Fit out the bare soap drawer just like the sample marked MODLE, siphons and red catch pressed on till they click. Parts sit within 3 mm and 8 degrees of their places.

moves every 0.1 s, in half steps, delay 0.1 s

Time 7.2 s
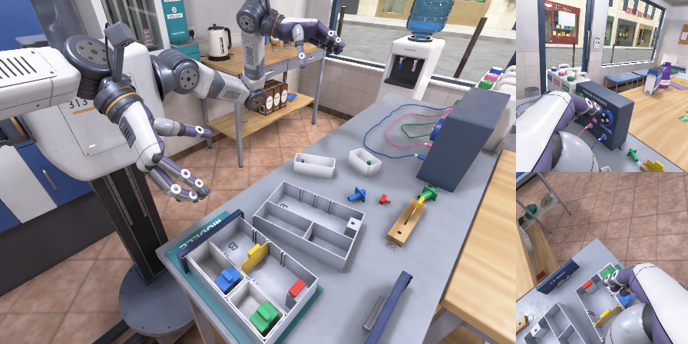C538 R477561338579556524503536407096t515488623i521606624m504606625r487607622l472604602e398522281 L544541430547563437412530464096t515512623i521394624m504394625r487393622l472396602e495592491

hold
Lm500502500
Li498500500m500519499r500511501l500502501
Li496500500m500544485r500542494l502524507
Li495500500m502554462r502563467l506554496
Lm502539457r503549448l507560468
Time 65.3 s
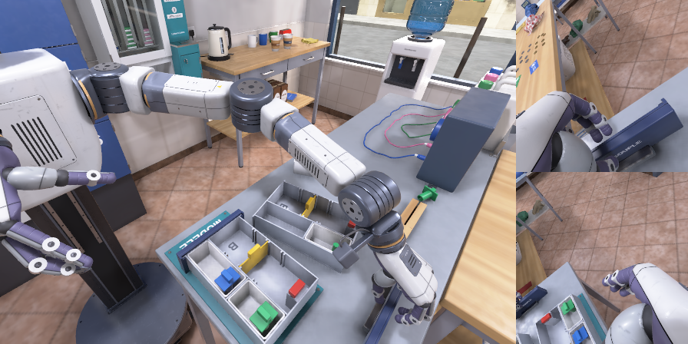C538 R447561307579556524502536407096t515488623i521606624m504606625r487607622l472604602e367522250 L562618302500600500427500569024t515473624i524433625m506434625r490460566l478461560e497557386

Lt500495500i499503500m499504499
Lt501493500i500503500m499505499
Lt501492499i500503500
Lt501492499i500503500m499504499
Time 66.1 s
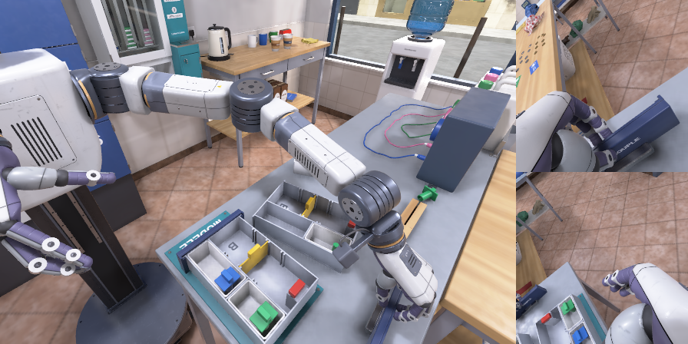C538 R447561307579556524502536407096t515488623i521606624m504606625r487607622l472604602e367522250 L562618302500600500427500569011t515464625i521437626m504439626r490460566l478461560e497557386

Lt498488496
hold
hold
hold
L500488500e500486503
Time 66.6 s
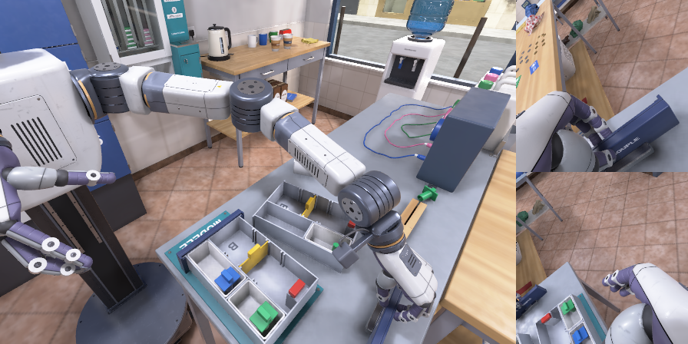C538 R447561307579556524502536407096t515488623i521606624m504606625r487607622l472604602e367522250 L562618302500600500427500569011t514464625i522437626m503438626r490460566l478461560e497557386

L500472503
L496452508
L488440517500498500500
L474432535
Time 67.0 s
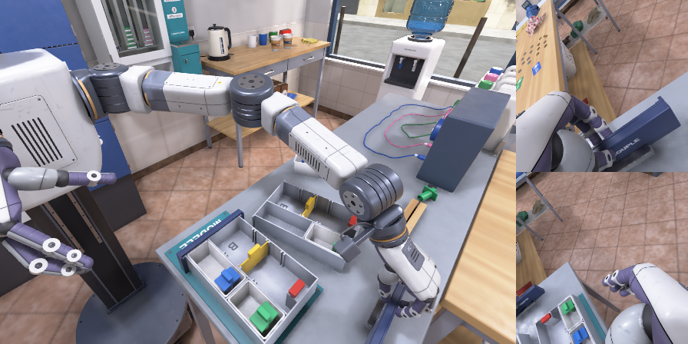C538 R447561307579556524502536407096t515488623i521606624m504606625r487607622l472604602e367522250 L561613303500600500427500569011t514464625i522437626m503438626r490460566l478461560e498554388

L461436554500496500500
L451450571500494500500e501466599
L444460582500494500500e495470606
L439474588501494502500e489482606
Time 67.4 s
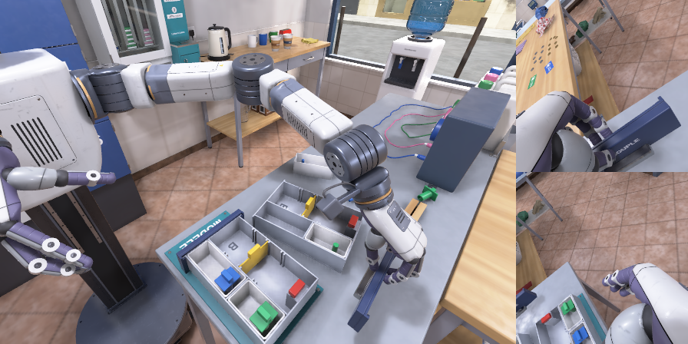C538 R447561307579556524502536407096t515488623i521606624m504606625r487607622l472604602e367522250 L554600313501600500425501566011t514464625i522437626m503438626r490460566l478461560e499547404

L434482589e482492606
L434488589500496503500
L437494589500494503500
L437498589501494502500
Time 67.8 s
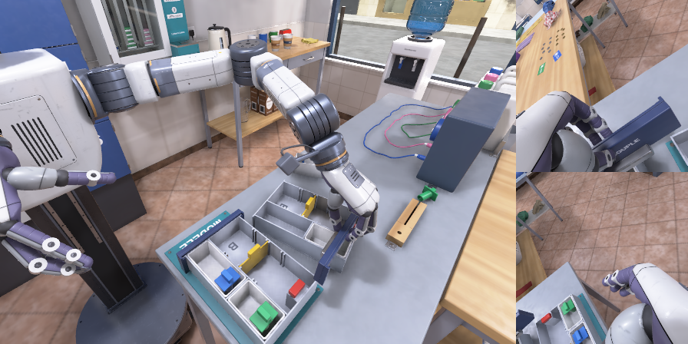C538 R447561307579556524502536407096t515488623i521606624m504606625r487607622l472604602e367522250 L541596331501600500423501564011t514464625i522437626m503438626r490460566l478461560e495545426

L437500589501494502500
L437500589501494502500
L437502589501494502500
L435506591501494502500
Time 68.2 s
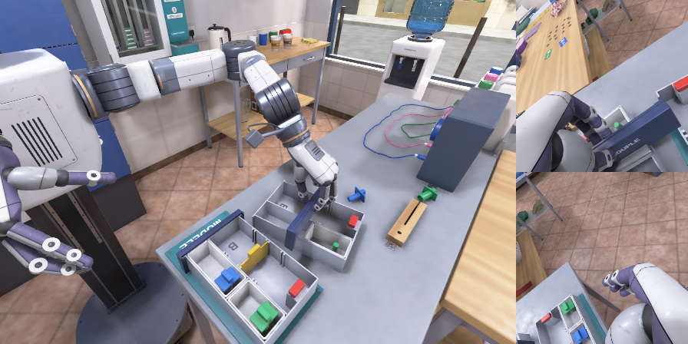C538 R447561307579556524502536407096t515488623i521606624m504606625r487607622l472604602e367522250 L528596350501600499420501560011t514464625i522437626m503438626r490460566l478461560e487549446

L434508589501494502500
L437512587501494502500
L443516577
L459520558501498502500e439524553
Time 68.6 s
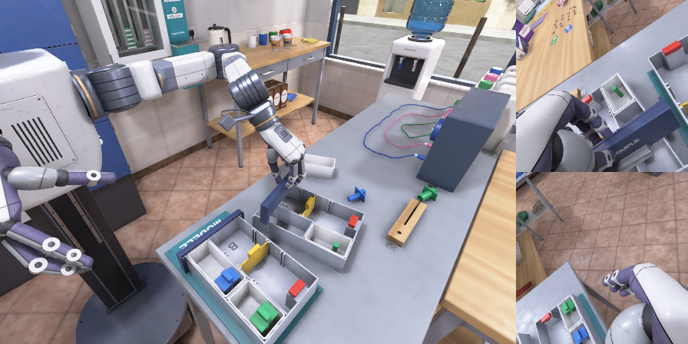C538 R447561307579556524502536407096t515488623i521606624m504606625r487607622l472604602e367522250 L514597368500600500417501556011t514464625i522437626m503438626r490460566l478461560e474554463

L473522538501498502500e460524530
L488516517500498500500e479512516
hold
hold
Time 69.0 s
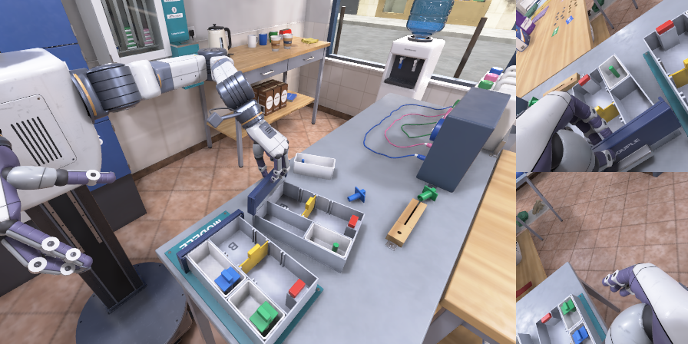C538 R447561307579556524502536407096t515488623i521606624m504606625r487607622l472604602e367522250 L508601377500600499416500555011t514464625i522437626m503438626r490460566l478461560e464558471

hold
hold
L498506501498502497500
L495510504495504494500
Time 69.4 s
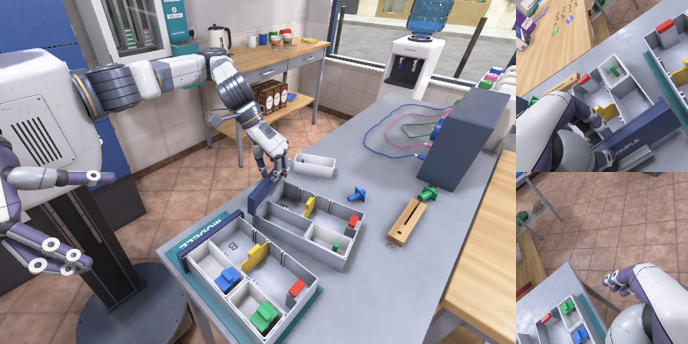C538 R447561307579556524502536407096t515488623i521606624m504606625r487607622l472604602e367522250 L508602377500600499416501555011t514464625i522437626m503438626r490460566l478461560e464558471

L495508504496504495500
L498502501498502497500
hold
hold
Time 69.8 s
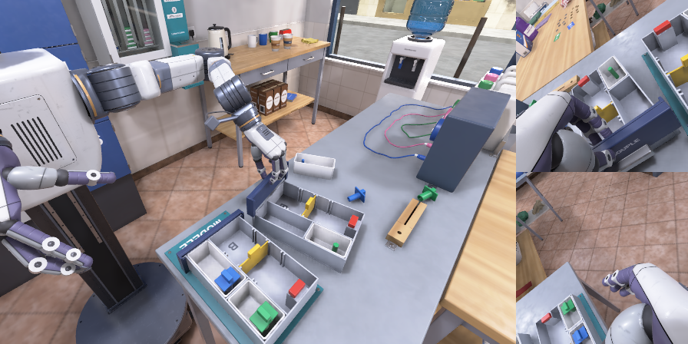C538 R447561307579556524502536407096t515488623i521606624m504606625r487607622l472604602e367522250 L507603378504600497418505557011t514464625i522437626m503438626r490460566l478461560e462559473

hold
hold
L500502500
L500504500
L500506500
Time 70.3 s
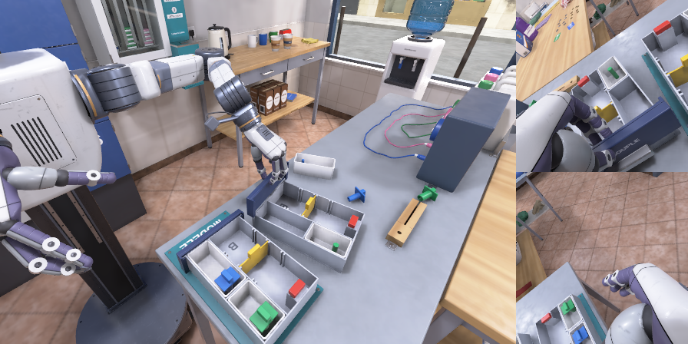C538 R447561307579556524502536407096t515488623i521606624m504606625r487607622l472604602e367522250 L507604378504600497418505557011t514464625i522437626m503438626r490460566l478461560e462559473

L500508500
L498512501
hold
hold
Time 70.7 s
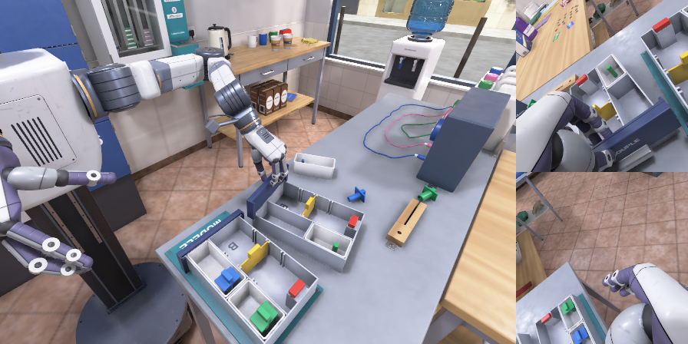C538 R447561307579556524502536407096t515488623i521606624m504606625r487607622l472604602e367522250 L508605378504600497418505557011t514464625i522437626m503438626r490460566l478461560e462559473

hold
L502514499
L502530499
L500542500
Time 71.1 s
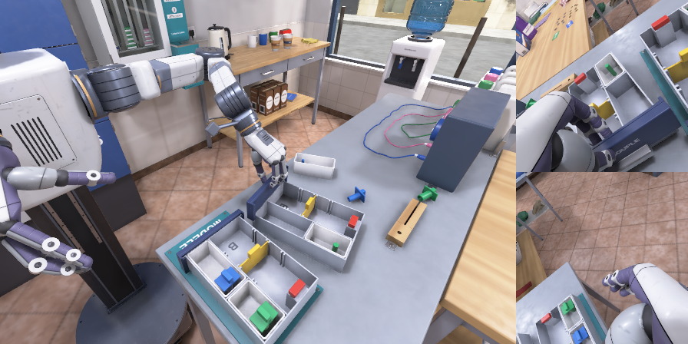C538 R447561307579556524502536407096t515488623i521606624m504606625r487607622l472604602e367522250 L507608378504600497418505557011t514464625i522437626m503438626r490460566l478461560e462559473

L500546500
L500540500
L500530500
L500516500
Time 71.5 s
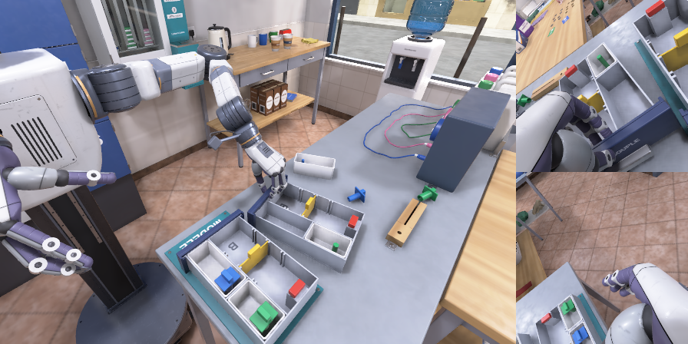C538 R447561307579556524502536407096t515488623i521606624m504606625r487607622l472604602e367522250 L508616378504600497418505557011t514464625i522437626m503438626r490460566l478461560e463558473

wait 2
L500504500
hold
L501502502
L504502505
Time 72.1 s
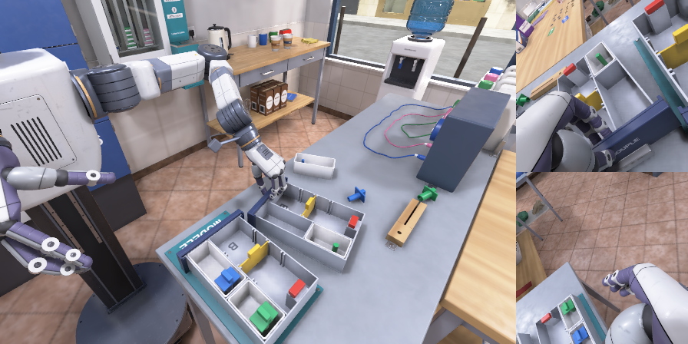C538 R447561307579556524502536407096t515488623i521606624m504606625r487607622l472604602e367522250 L508617377504600497418505557011t514463625i522437626m503438626r490460566l478461560e463557472

L508502507
L509502508
L509502508
L505502506
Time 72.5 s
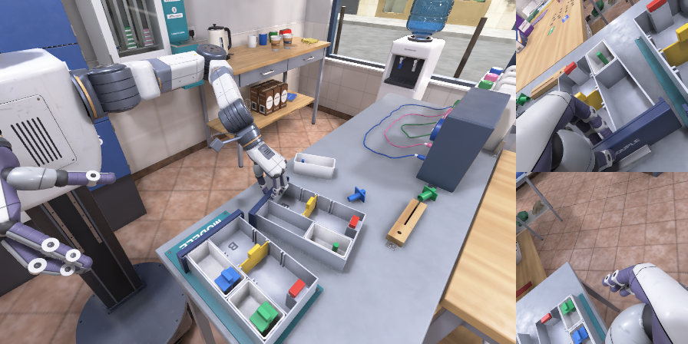C538 R447561307579556524502536407096t515488623i521606624m504606625r487607622l472604602e367522250 L509618379504600497418505557011t514463625i522437626m503438626r490460566l478461560e462558473

L501504502
hold
hold
hold
Lt500494498i500503499m500505498
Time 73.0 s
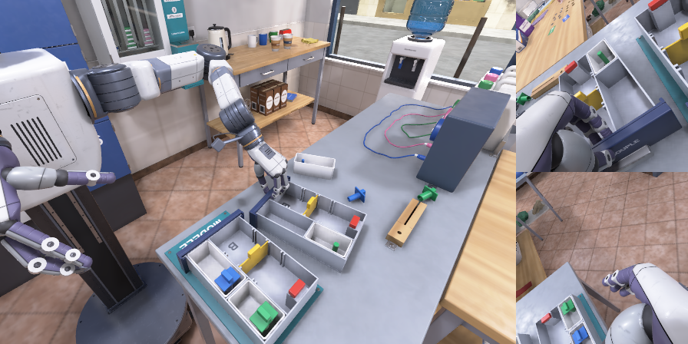C538 R447561307579556524502536407096t515488623i521606624m504606625r487607622l472604602e367522250 L509618379504600497418505557011t513463625i522437626m503437626r490460566l478461560e462557473

Lt500498500i500501500m500502500
L500504500t500501500i500499500m500499500
Lt500503500i500497500m500497500
Lt500504500i499495500m500495500
Lt501512499i500492499m501490499
Lt501509499i501496499m502495499
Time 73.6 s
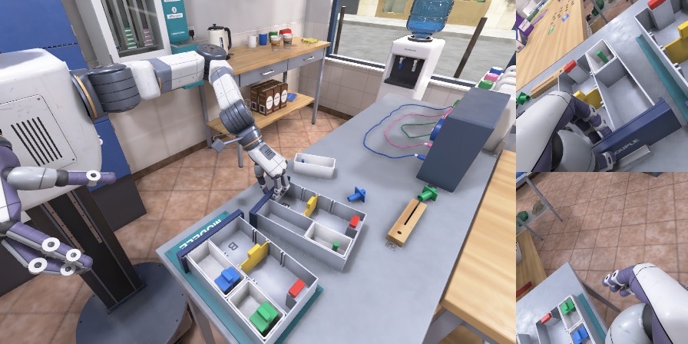C538 R447561307579556524502536407096t515488623i521606624m504606625r487607622l472604602e367522250 L509618379504600497418505557018t513467625i522434626m503434626r490460566l478461560e462557473

Li502499499m503500499
L500498500t501501500
L500490500i501501500e495508504
L498480501
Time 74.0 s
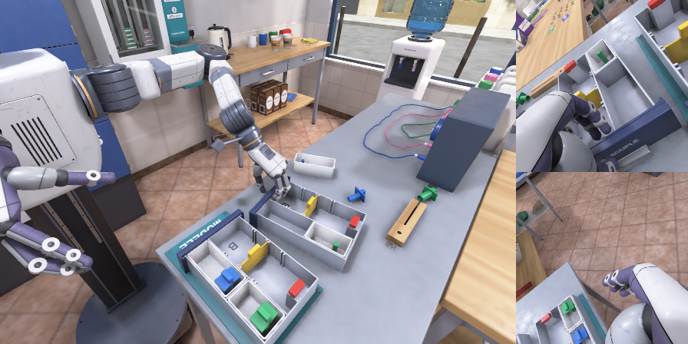C538 R447561307579556524502536407096t515488623i521606624m504606625r487607622l472604602e367522250 L509618379504600497418505557030t514476624i523431625m506430625r490460566l478461560e462557473

L498468501
L500462500
L502462499
L500468500
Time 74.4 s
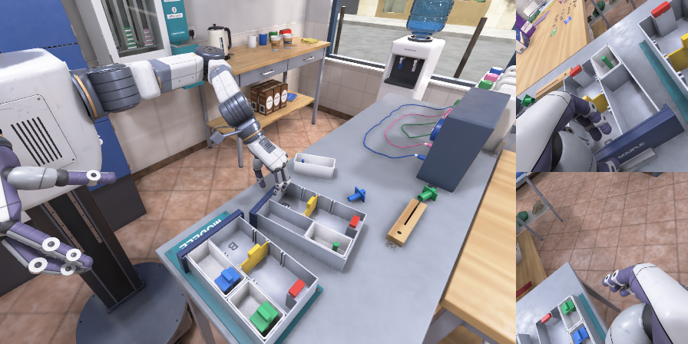C538 R447561307579556524502536407096t515488623i521606624m504606625r487607622l472604602e367522250 L509612379504600497418505557029t515475624i524431625m506431625r490460566l478461560e461559474

L500480500
hold
hold
hold
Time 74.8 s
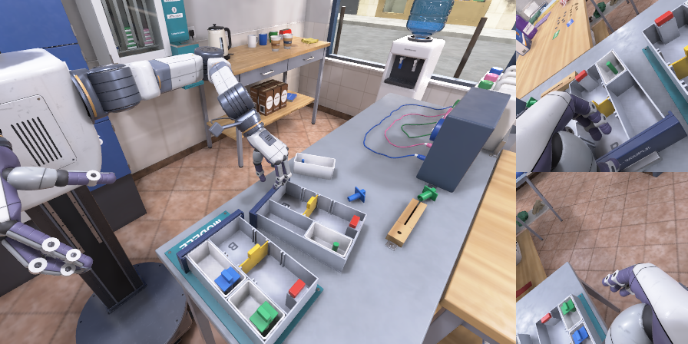C538 R447561307579556524502536407096t515488623i521606624m504606625r487607622l472604602e367522250 L509608379504600497418505557029t515475624i524431625m506431625r490460566l478461560e461559474

Lt500501500i500498500m500501500
Lt500509501i499489502m499508496
Lt500522502i496476502m499521478
Lt500530500i494470499m500522463
Lt500527497i494476496m500512461
Lm501504476
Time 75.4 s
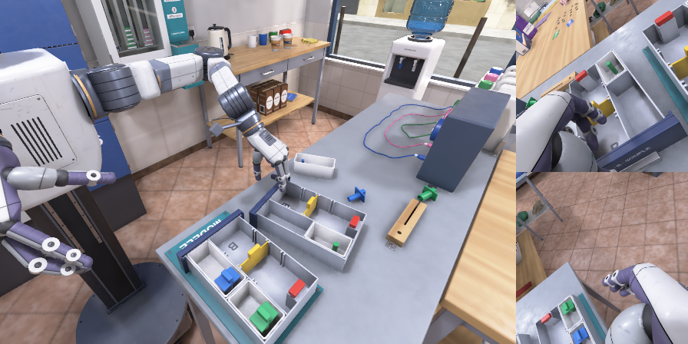C538 R447561307579556524502536407096t515488623i521606624m504606625r487607622l472604602e367522250 L509608379504600497418505557052t515497626i520406627m505452601r490460566l478461560e461559474

Li497496498m501502490
Lm501501495
Lm500500496
L502500503498496501500t500489501i500510500
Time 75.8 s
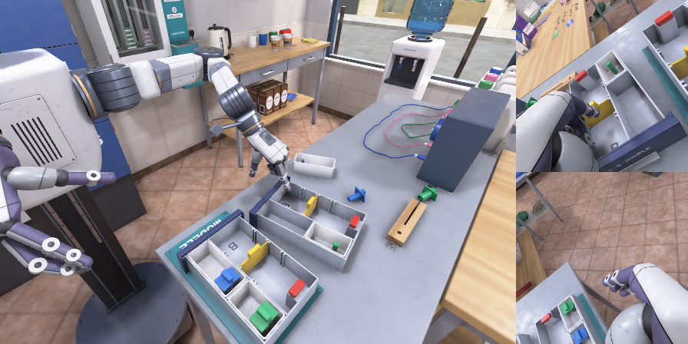C538 R447561307579556524502536407096t515488623i521606624m504606625r487607622l472604602e367522250 L509608379504600497418505557070t515512623i515398625m506457577r490460566l478461560e461559474

L508500507497490502500i500511500
L514500515495482504500t500486501i500511500
L520502523494474505500t500488500
L523502528491468504500t500495500i500506500
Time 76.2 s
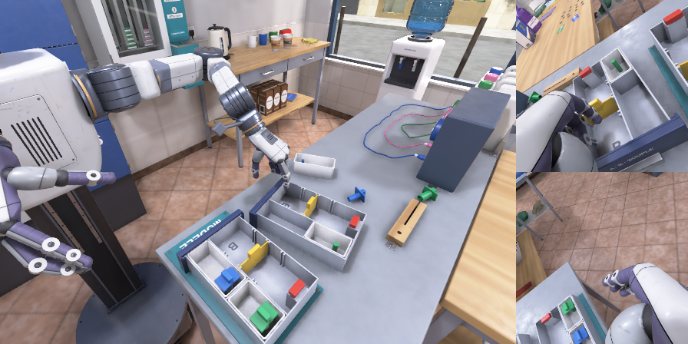C538 R447561307579556524502536407096t515488623i521606624m504606625r487607622l472604602e367522250 L511608380502600495414505551052t515500624i515409625m506456574r490460566l478461560e460559474

L526502528491466504500t500495500e491510504
L526502528489466506500t500496500i500505500
L525502526488466504500t500498500i500501500
L524502529490464503500t500496500i500505500l501500499
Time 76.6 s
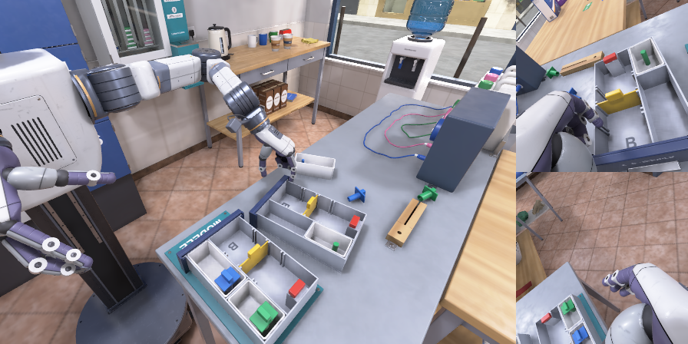C538 R447561307579556524502536407096t515488623i521606624m504606625r487607622l472604602e367522250 L516608386501599488404504529041t515492624i515416625m506456574r490460566l478461560e458560475

L524500529490464503500t500501500i500499500l501500500
L524500529488466501500t500501500
L523502528490466500500
L523502528490466500500e496510501
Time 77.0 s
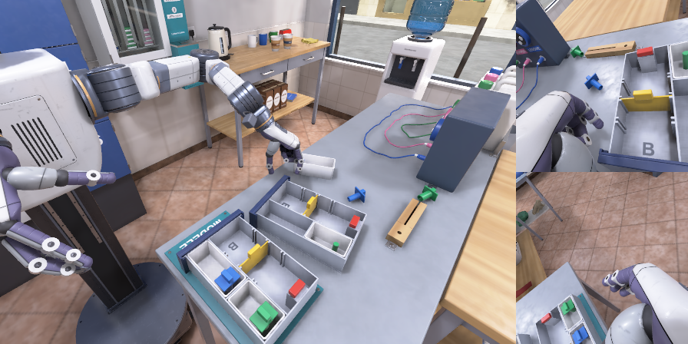C538 R447561307579556524502536407096t515488623i521606624m504606625r487607622l472604602e367522250 L521608392503598480400503504040t515491624i515416625m506456574r490460566l479461559e456561477

L524502529490466500500
L523502528489466498500
L523502528489464498500
L523502528488464497500
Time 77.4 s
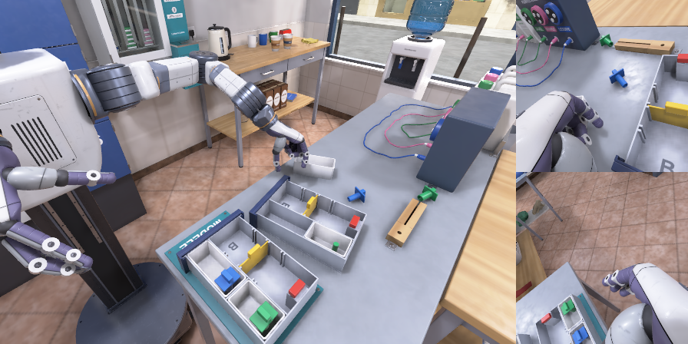C538 R447561307579556524502536407096t515488623i521606624m504606625r487607622l472604602e367522250 L526609397508596474402503479041t515491624i515415625m506456574r490460566l479461560e455562477

L523502528489466496500
L523502528489466496500
L523502528489466496500
L522502526491466494500e506508495
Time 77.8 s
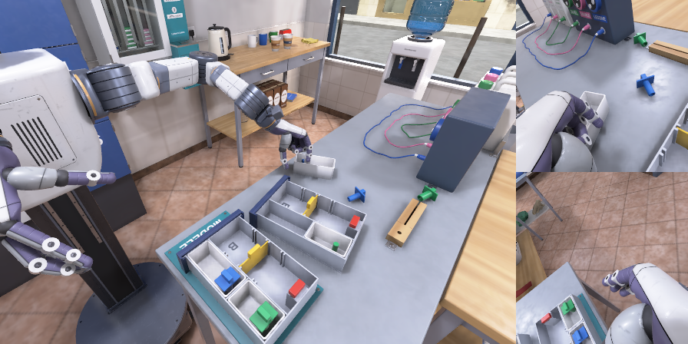C538 R447561307579556524502536407096t515488623i521606624m504606625r487607622l472604602e367522250 L531609403518593469411502454041t515491624i515415625m506456574r490460566l479461560e455563477

L522502526491466494500
L524502525491464494500
L522504526492464493500
L522504526491466492500
